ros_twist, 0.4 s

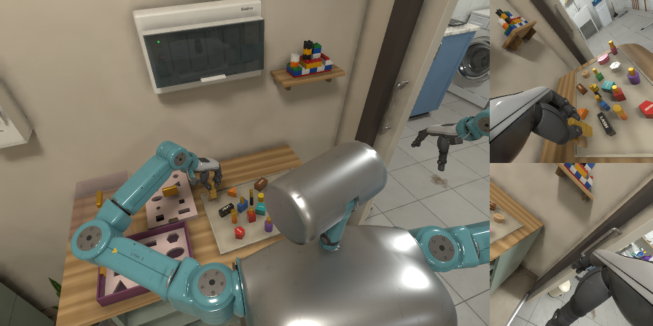R 398 -463 255, 0 0 -100, 100 0 0, 96, tips 15 -12 123, 21 106 124, 4 106 125. L 522 217 148, 0 0 -100, -60 80 0, 7, tips 15 -37 124, 24 -59 125, 6 -58 125. Base. Camera -146 208 826, 74 -12 -66, -19 -98 -3

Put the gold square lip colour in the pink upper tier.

right_twist: {linear: {x: 0.000, y: 0.000, z: 0.000}, angular: {x: 0.00, y: 0.00, z: 0.00}}
right_gripper: {position: 0.096}
right_thumb: {thumb_x: 0.000, thumb_y: 0.000, thumb_z: 0.000}
right_index: {index_x: 0.000, index_y: 0.000, index_z: 0.000}
right_middle: {middle_x: 0.000, middle_y: 0.000, middle_z: 0.000}
left_twist: {linear: {x: 0.108, y: 0.207, z: -0.016}, angular: {x: 0.00, y: -0.01, z: 0.06}}
left_gripper: {position: 0.000}
left_thumb: {thumb_x: 0.000, thumb_y: 0.000, thumb_z: 0.000}
left_index: {index_x: 0.000, index_y: 0.000, index_z: 0.000}
left_middle: {middle_x: 0.000, middle_y: 0.000, middle_z: 0.000}
cmd_vel: {linear: {x: 0.000, y: 0.000}, angular: {z: 0.000}}
